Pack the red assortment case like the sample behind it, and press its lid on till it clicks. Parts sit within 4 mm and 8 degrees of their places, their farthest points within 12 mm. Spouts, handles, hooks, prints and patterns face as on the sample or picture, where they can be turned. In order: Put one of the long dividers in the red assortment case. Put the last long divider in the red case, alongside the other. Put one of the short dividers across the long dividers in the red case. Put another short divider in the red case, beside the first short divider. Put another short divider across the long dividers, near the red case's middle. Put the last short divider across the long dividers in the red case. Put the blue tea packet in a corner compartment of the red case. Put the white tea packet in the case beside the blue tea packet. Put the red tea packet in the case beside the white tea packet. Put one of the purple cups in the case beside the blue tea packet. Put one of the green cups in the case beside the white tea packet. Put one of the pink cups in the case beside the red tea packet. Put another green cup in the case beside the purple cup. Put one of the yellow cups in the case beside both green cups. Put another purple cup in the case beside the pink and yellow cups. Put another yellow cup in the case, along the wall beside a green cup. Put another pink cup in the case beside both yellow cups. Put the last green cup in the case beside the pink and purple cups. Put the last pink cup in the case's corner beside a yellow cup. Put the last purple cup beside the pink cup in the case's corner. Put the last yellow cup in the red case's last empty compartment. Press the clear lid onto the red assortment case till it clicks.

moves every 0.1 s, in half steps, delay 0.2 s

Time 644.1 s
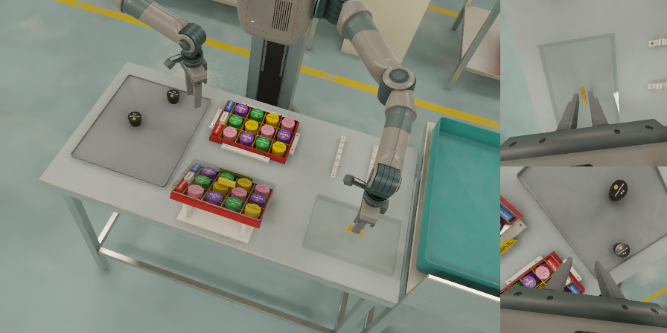C555 R471791528501600499454501589055e405710576 L609803415500600500531500595023e631730497

R440500529
R464498518
R483498509
hold
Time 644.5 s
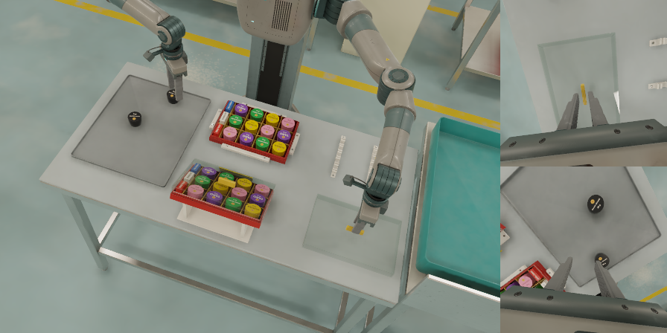C555 R457791535500600500454500589055e395712591 L609804414500600500531500595023e631730497

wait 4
R502500501 L499496504
hold
hold
hold
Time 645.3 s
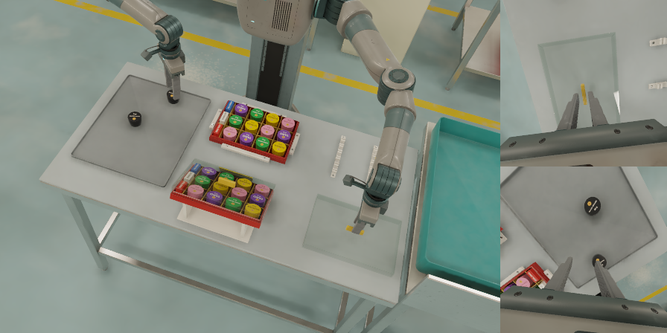C555 R456791535500600500454500589055e394713593 L609804414500600500531500595023e631730497

L502504504500502500500
L502514504
L502526504
L501532506499502502500
L499528504
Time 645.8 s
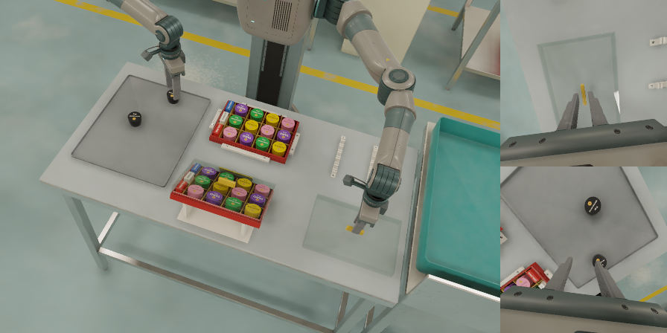C555 R456791535500600500454500589055e394713593 L609804414500600500532500595023e631731497

R500498503 L499518504
hold
hold
hold
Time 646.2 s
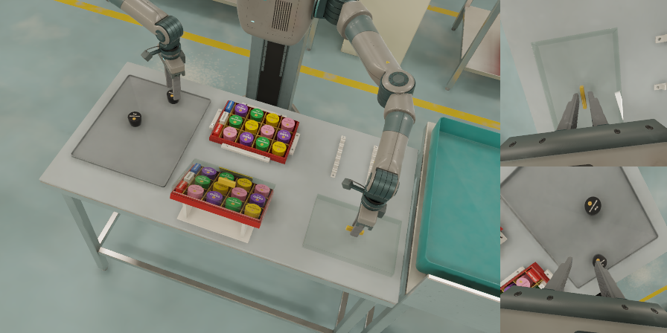C555 R456791535500600500454500589055e394713593 L610809415500600500532500595023e632733497

L500498503
hold
hold
L499498504500500500477
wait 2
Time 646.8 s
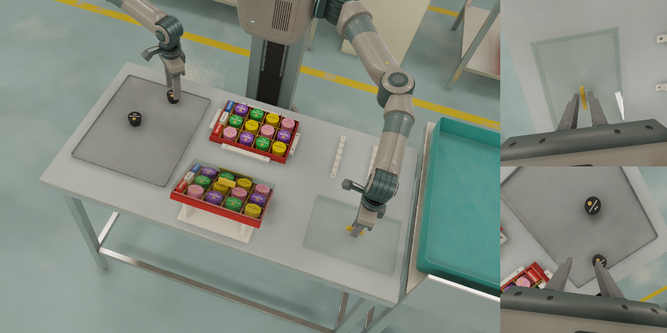C555 R456791535500600500454500589055e394713593 L610810415500600500532500595023e631734497

hold
L500494503
L500488503
L500468507
L495438514
L487410533
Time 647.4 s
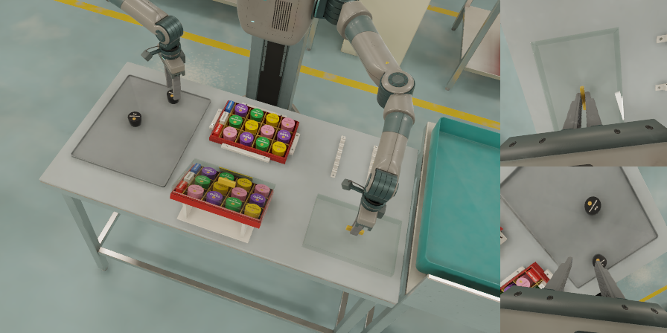C555 R456791535500600500454500589055e394713593 L610810415500600500532500595010e631733497

L475390559e550434521
L463388588
L448398617
L438414636
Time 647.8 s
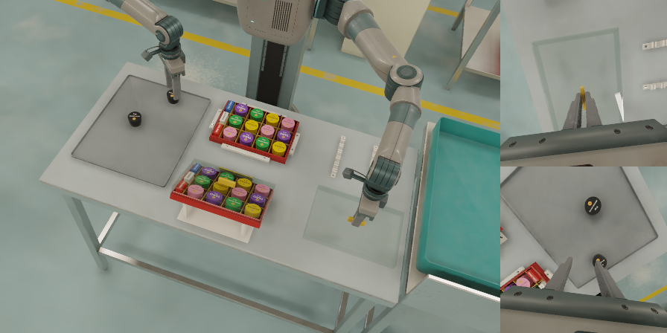C555 R456791535500600500454500589055e394713593 L608798419500600499532501595010e638726500

L430438650
L423458656
L415478657e530480520
L409488655e510480510
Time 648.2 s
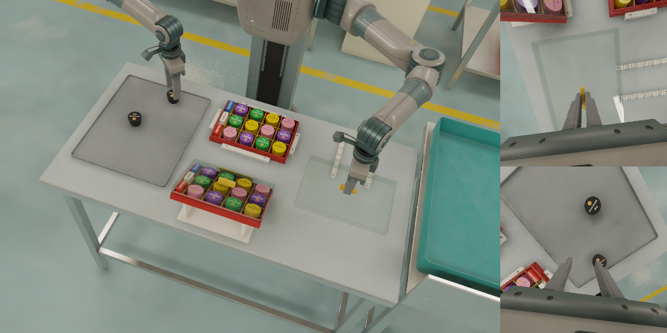C555 R456791535500600500454500589055e394713593 L598783439500600498532501595010e651717507

L401494651503498500500
L397498648
L392504641
L385512636e439486471
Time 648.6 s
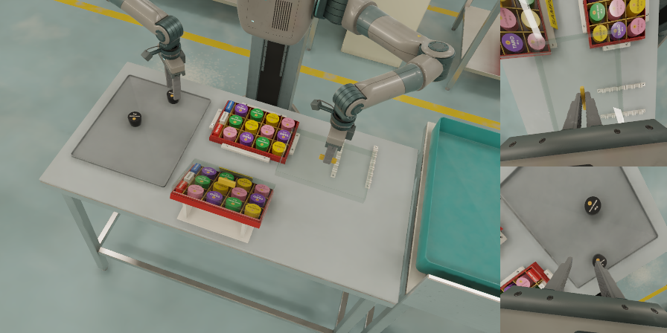C555 R456791535500600500454500589055e394713593 L581780468501600499532501595010e655713510

L379526631e418488462
L374540628e400494456
L371552622e383502453
L370558617e370510453
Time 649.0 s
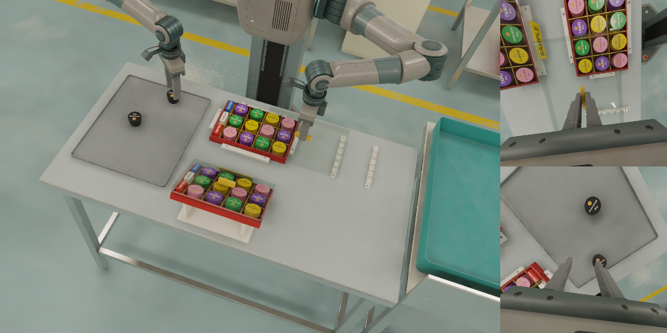C555 R456791535500600500454500589055e394713593 L565782487501600499531501595010e647711506

L380556604e368514459
L395550591e379518467
L418540571e401518477
L440528552e425514486
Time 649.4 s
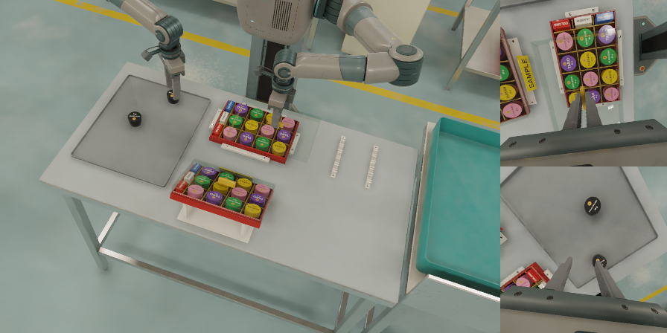C555 R456791535500600500454500589055e394713593 L544792506501600499531501595010e627711499

L463516532e453510492
L481508518e475506496
L491502508
hold
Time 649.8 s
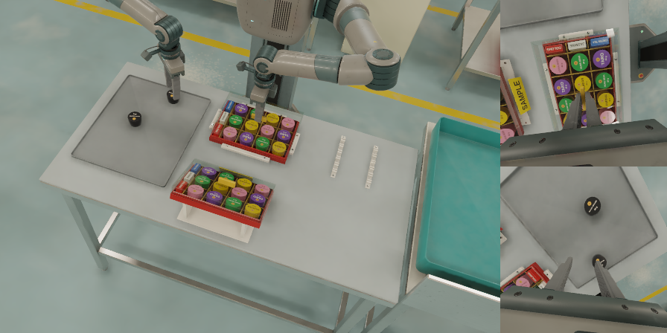C555 R456792535500600500454500589055e394712593 L532797516501600500531500595010e612713496

hold
hold
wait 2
L503498500
hold
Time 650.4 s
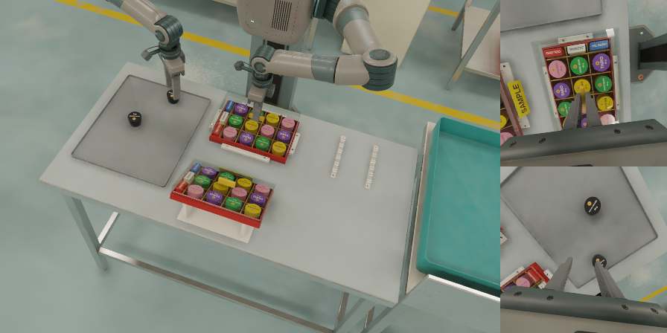C555 R456791535500600500454500589055e394713593 L531798517500600500531500595010e611713496

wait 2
L502502501
L503506500
L503516500
L503524500
L502526501
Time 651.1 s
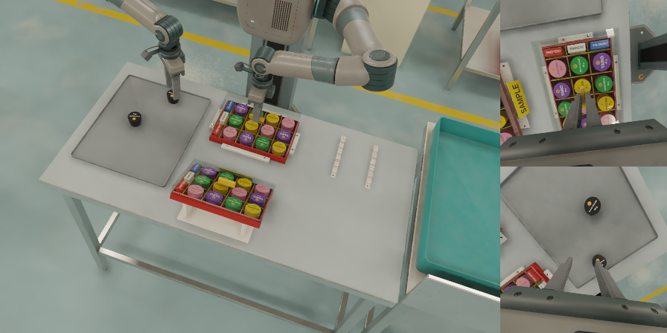C555 R456792535500600500454500589055e394713593 L531799516500600500531500595010e611713496

L503524502
L502516501
L502508501
hold
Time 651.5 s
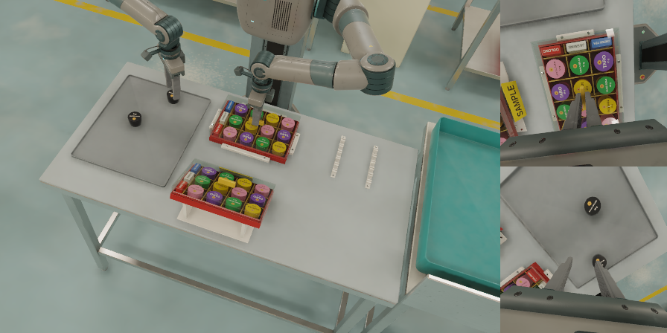C555 R456792535500600500454500589055e394713593 L531804516500600500531500595010e611717495

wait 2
L500500503
L500504503
L502510501
L502518501
L502526501500500500500
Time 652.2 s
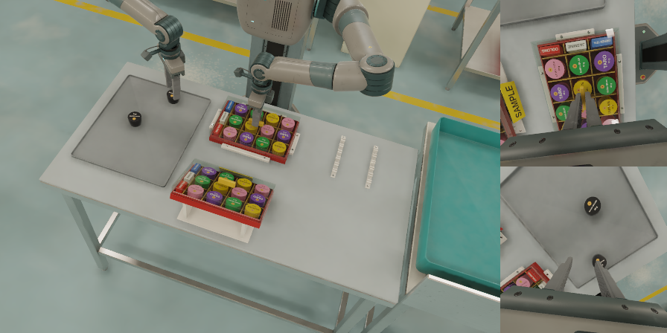C555 R456791535500600500454500589055e394713593 L531805516500600500531500595010e611717495

L502532501
L502536501
L502534501
hold
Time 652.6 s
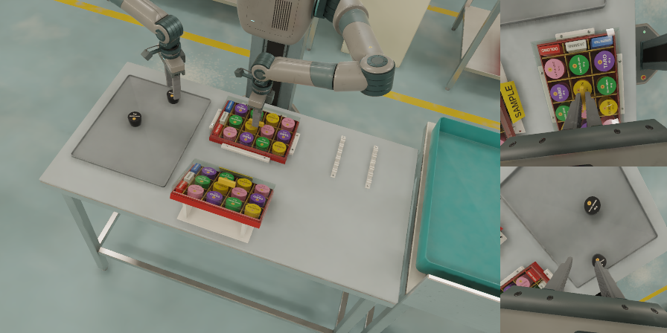C555 R456791536500600500454500589055e394713593 L531805516500600500531500595010e611718495

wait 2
L502524501
L502520501
L502512501
L502502501
